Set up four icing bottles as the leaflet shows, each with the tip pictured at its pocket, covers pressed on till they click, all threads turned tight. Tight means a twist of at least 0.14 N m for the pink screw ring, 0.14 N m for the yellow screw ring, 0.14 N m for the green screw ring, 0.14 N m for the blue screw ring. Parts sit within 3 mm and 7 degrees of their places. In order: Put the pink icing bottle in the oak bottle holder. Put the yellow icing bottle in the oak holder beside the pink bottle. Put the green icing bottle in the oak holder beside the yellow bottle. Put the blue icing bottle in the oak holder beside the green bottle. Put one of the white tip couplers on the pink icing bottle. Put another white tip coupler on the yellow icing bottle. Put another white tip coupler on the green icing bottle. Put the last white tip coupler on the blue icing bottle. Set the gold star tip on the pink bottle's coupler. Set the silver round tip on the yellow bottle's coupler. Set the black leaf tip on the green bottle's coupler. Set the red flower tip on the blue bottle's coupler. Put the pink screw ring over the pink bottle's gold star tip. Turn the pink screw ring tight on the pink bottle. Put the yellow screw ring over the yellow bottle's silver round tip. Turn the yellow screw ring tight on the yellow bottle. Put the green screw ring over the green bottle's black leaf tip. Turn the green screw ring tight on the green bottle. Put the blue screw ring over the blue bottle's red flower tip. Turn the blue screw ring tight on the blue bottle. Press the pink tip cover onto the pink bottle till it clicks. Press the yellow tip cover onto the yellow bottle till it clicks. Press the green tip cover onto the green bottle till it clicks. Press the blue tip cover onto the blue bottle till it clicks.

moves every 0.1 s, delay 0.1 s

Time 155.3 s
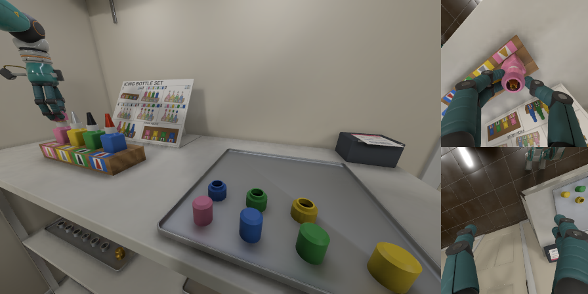C520 R607460233501600501422500563126t500425646i512574647m488574647e586416162 L364518374500600500452500588029t500523645i512477646m488477647e384449302 E539520

L501505500
L501505500
L500504500
L500503500500502500500
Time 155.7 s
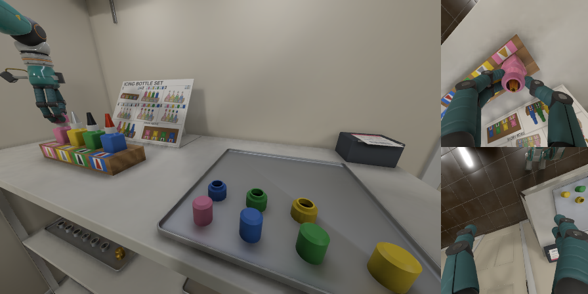C520 R607460233501600501422500563126t500425646i512574647m488574647e586416162 L364520374500600500452500588029t500523645i512477646m488477647e384449302 E539520

L500501500500512500500
L500501500500524500500
L500501500500537500500
L501501500500546500500
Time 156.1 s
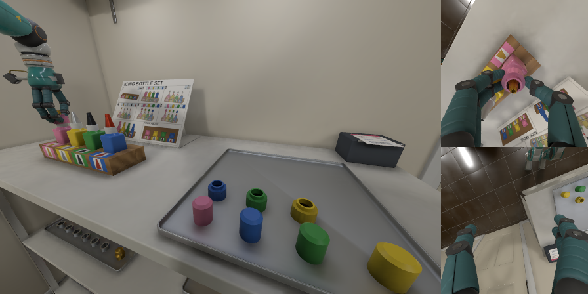C520 R607460233501600501422500563126t500425646i512574647m488574647e586416162 L364520374500600500475500597029t500523645i512477646m488477646e384449302 E539520

L501501500501549500500
L501501500501550500500
L501501500501550501500
L500501500501550500500
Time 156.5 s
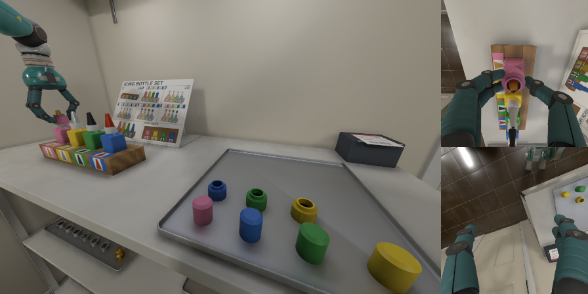C520 R607460233501600501422500563126t500425646i512574647m488574647e586416162 L364520374500600500547500588029t500523645i512477646m488477646e384450303 E539520

L500501499501550500500
L500501499501550500500
L500501500501550500500
L500501500501550500500
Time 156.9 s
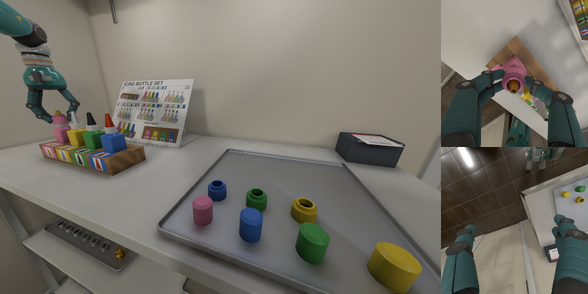C520 R607460233501600501422500563126t500425646i512574647m488574647e586416162 L364520373500600500595500533029t500524645i512477646m488477646e384449302 E539520

L500501499501550501500
L500501499501550501500
L500501500501550500500
L499501500500549500500
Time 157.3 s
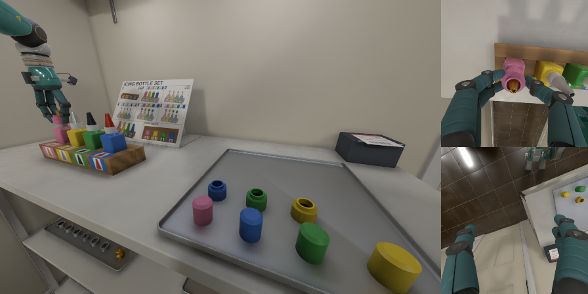C520 R607460233501600501422500563126t500425646i512574647m488574647e586416162 L364520373500600500591500459029t500523645i512477646m488477646e384449302 E539520

L499501500500541500500
L500501500501531500500
L500501500501518500500
hold
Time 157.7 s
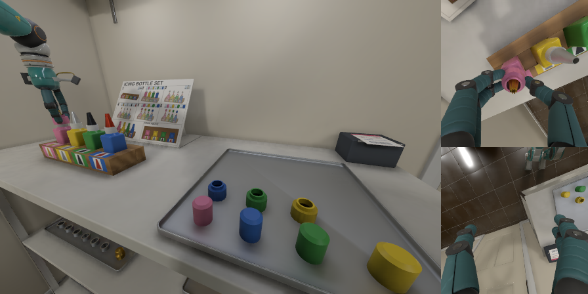C520 R607460233501600501422500563126t500425646i512574647m488574647e586416162 L364520373500600500556500417029t500524645i512477646m488477646e384449302 E539520

hold
Lt500488496i500510497m500509497
L500501500500499500500t500496499i500503499m500503499
L499501500500498500500t500501500i500499500m500499500
L499500500499494500500t500502500i500498500m500498500
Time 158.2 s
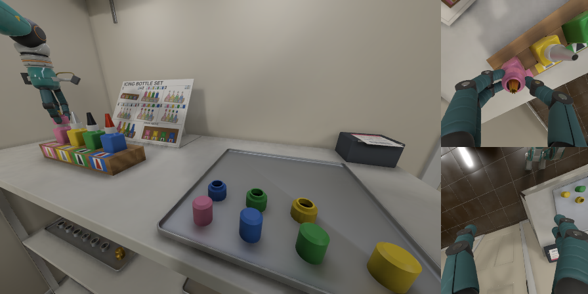C520 R607460233501600501422500563126t500425646i512574647m488574647e586416162 L364520373500600500555500416030t500524645i512477646m488477646e384448302 E539520

L500500501499482500500t500503500i500497500m500497500
L500501501500469500500t500503500i500497500m500497500
L500500500500457500500i500498500
L500499500499449500500t500502500
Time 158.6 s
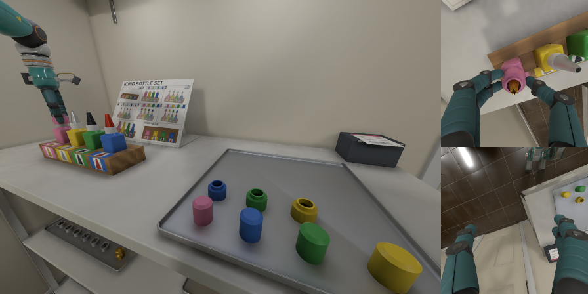C520 R607460233501600501422500563126t500425646i512574647m488574647e586416162 L364521373500600500575500434036t500527646i512474646m488474646e384449302 E539520

L500499501499447499500
L500500501499446500500
L500500500499446500500
L501500500500446500500i500499500
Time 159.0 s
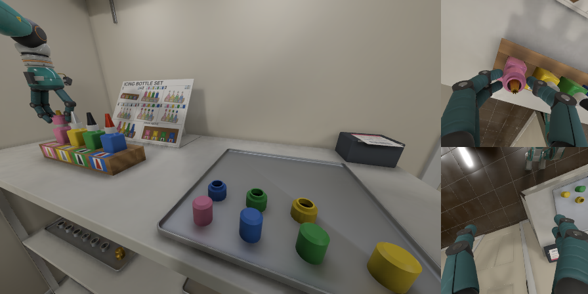C520 R607460233501600501422500563126t500425646i512574647m488574647e586416162 L364520373500600500600500506039t500529646i512473646m488473646e384449302 E539520

L500500501500445500500
L500500501499445499500
L500500500499446499500
L500500500499446500500
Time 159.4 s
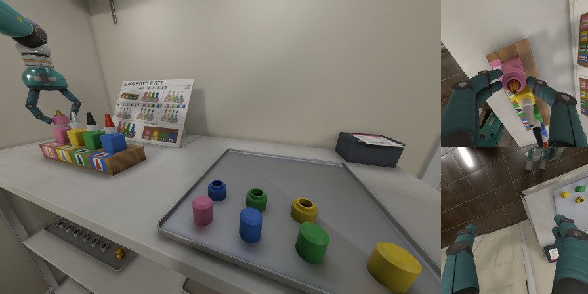C520 R607460233501600501422500563126t500425646i512574647m488574647e586416162 L364521373500600500564500577040t500529646i512472646m488472646e384449303 E539520

L500500500499446500500
L499500500499446500500
L499500500499445500500
L500500500499445499500
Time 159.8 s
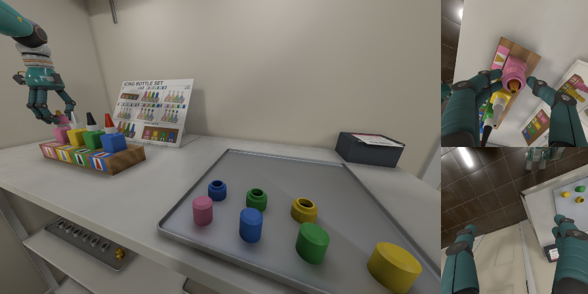C520 R607460233501600501422500563126t500425646i512574647m488574647e586416162 L364520373500600500488500599040t500529646i512472646m488472646e384449303 E539520

L500500500500446499500
L499500500499446500500
L499500500499446500500
L500501500499446500500
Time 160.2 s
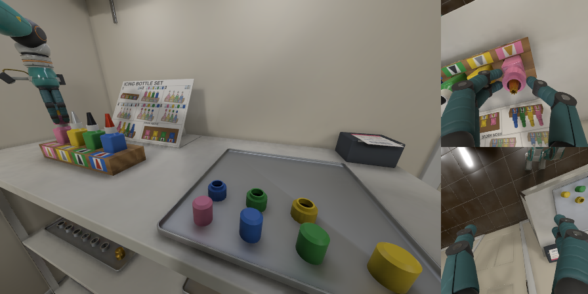C520 R607460233501600501422500563126t500425646i512574647m488574647e586416162 L364520373500600500419500559040t500529646i512472646m488472646e384449302 E539520

L500500500499445499500
L500500500499445499500
L500500499499446500500
L500500499499446500500
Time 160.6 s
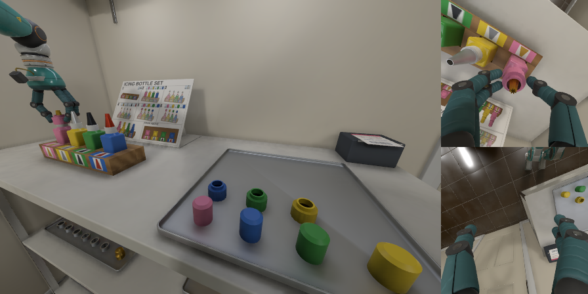C520 R607460233501600501422500563126t500425646i512574647m488574647e586416162 L364521373501600500402501481040t500529646i512472646m488472646e384450303 E539520

L500500500499446500500
L500500500499447500500
L500500499500453500500
L500500499500462499500t500495500i500504500m500504500
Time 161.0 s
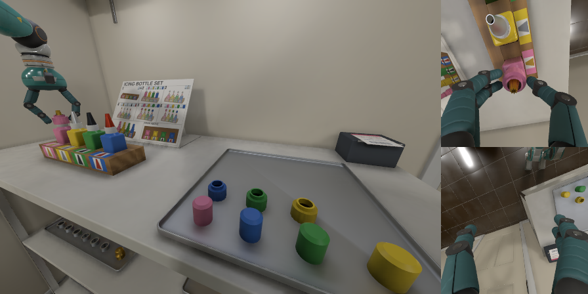C520 R607460233501600501422500563126t500425646i512574647m488574647e586416162 L364521373500600499446500416040t500529646i512472646m488472646e384449303 E539520

L500500500500475499500m500505500
L500500500500487500500t500494500i500504500
L500500500500495500500t500494500i500504500m500505500
L500500500500498500500t500500499i500504500m500505500
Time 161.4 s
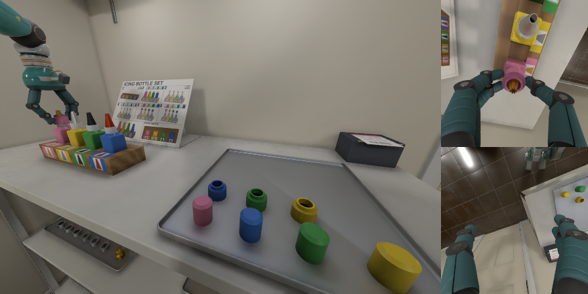C520 R607460233501600501422500563126t500425646i512574647m488574647e586416162 L364521373500600500483500401032t500525646i512475646m488476647e384449302 E539520

Lt500496498i500502499m500503499
L500500500500503500500t500489496i500506498m500507498
L500500500500513500500t500482494i500510497m500510496
L500500500500526500500t500482494i500511497m500511496
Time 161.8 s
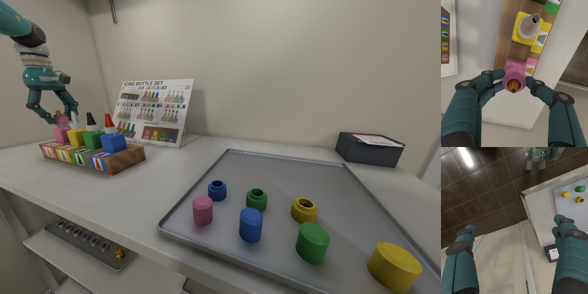C520 R607460233501600501422500563126t500425646i512574647m488574647e586416162 L364521373500600500483500401030t500525645i512476646m488478647e384449302 E539520

L500500501500539500500i500512497m500512496
L500500501501547500500
L500500501501551501500
L500500500501552501500
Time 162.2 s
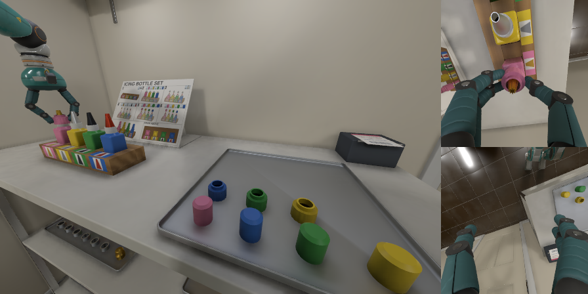C520 R607460233501600501422500563126t500425646i512574647m488574647e586416162 L363521373501600500436500423028t500523645i512477646m488478646e384449303 E539520

L501500500501552500500
L500500500501552500500
L500500501501552501500
L500500501501552501500
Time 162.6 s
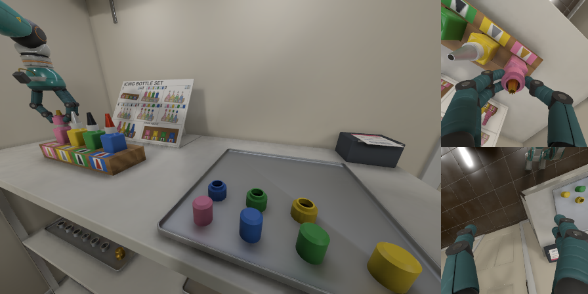C520 R607460233501600501422500563126t500425646i512574647m488574647e586416162 L363521373500600500400500491028t500523645i512477646m488478646e384449302 E539520

L501500500501553500500
L501500500501552500500
L500500500501552501500
L500500500501552501500
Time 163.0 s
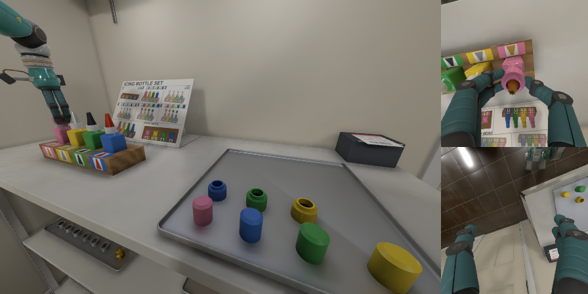C520 R607460233501600501422500563126t500425646i512574647m488574647e586416162 L364521373500600500423500564028t500523645i512477646m488478646e384449302 E539520

L500500500501552500500
L501500500501552500500
L501500500501553501500
L500500500501553501500
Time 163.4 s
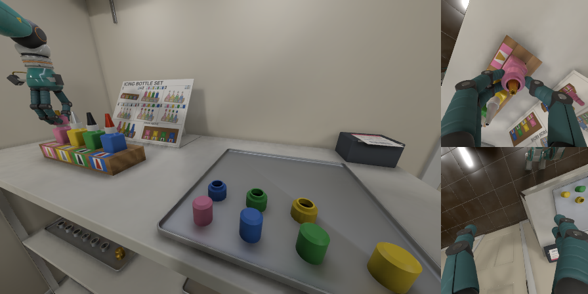C520 R607460233501600501422500563126t500425646i512574647m488574647e586416162 L364521373501600500491500600028t500523645i512477646m488478646e384449302 E539520

L500500500501552500500
L500500500501552500500
L500500500501552500500
L500500500501552500500
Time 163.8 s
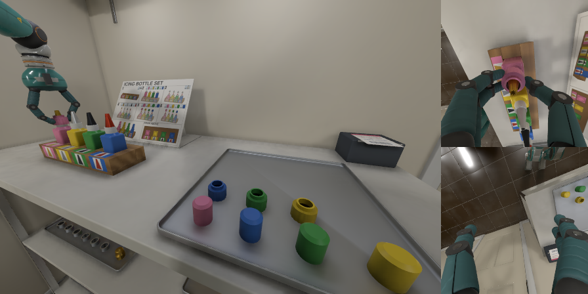C520 R607460233501600501422500563126t500425646i512574647m488574647e586416162 L364521373500600500564500577028t500523645i512477646m488478646e384449302 E539520

L500500500501552500500
L500500500501552500500
L500500500501552500500
L500500500501552500500
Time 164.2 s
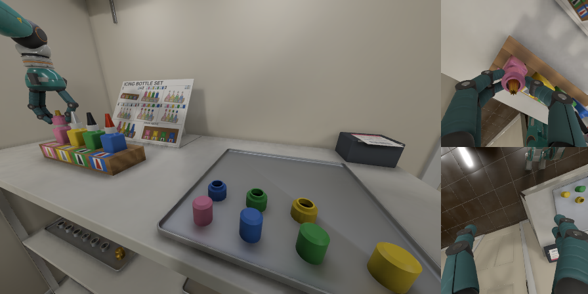C520 R607460233501600501422500563126t500425646i512574647m488574647e586416162 L364521373500600500600500509028t500523645i512477646m488478646e384449302 E539520

L500500500501552500500
L500500500501551500500
L500500500501544500500
L500500500500533500500
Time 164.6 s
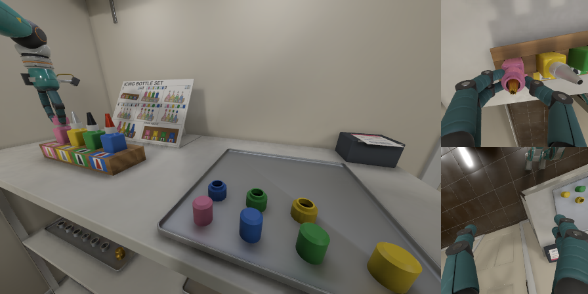C520 R607460233501600501422500563126t500425646i512574647m488574647e586416162 L364521373500600500578500437028t500523645i512477646m488478646e384449302 E539520

L500500500500518500500
L500500500500506500500
hold
hold
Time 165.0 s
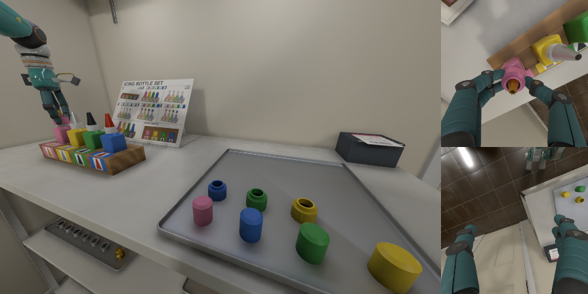C520 R607460233501600501422500563126t500425646i512574647m488574647e586416162 L364521373500600500555500416028t500523645i512477646m488478646e384449302 E539520

Lt500492497i500506498m500506498
Lt500499500i500501500m500501500
L501500500500498500500t500502500i500498500m500498500
L501500500500494500500t500503500i500497500m500497500
L500500500500482500500t500503500i500496500m500496500
L500500500499469500500
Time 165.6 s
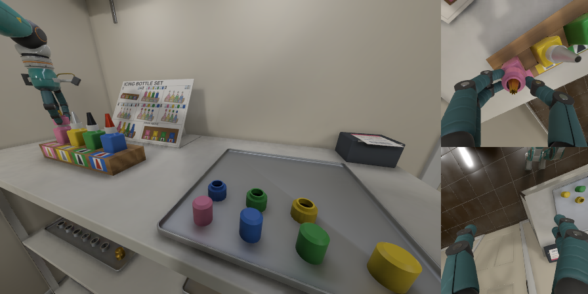C520 R607460233501600501422500563126t500425646i512574647m488574647e586416162 L364521373500600500558500419033t500525645i512475646m488476646e384449302 E539520

L500500500499457500500i500499500
L500501500499449499500
L500500501500446499500t500501500
L500500501499446500500m500499500
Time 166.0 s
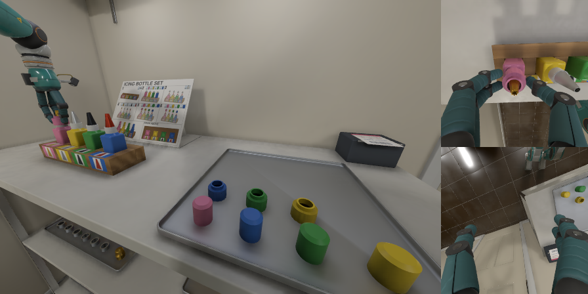C520 R607460233501600501422500563126t500425646i512574647m488574647e586416162 L364521373500600500594500466037t500527645i512472646m488473646e384449302 E539520

L500500500499446500500t500502500
L500500500499446500500t500501500i500499500
L500500500499446500500
L500500501499446500500
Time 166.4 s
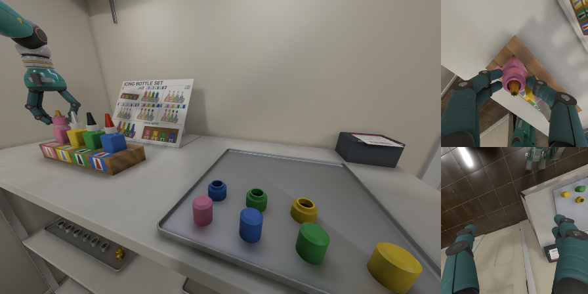C520 R607460233501600501422500563126t500425646i512574647m488574647e586416162 L364521373500600500589500545039t500529646i512473646m488472646e384449302 E539520

L500500501500445499500
L500500500500445499500
L500500500499446500500
L500500500499446500500
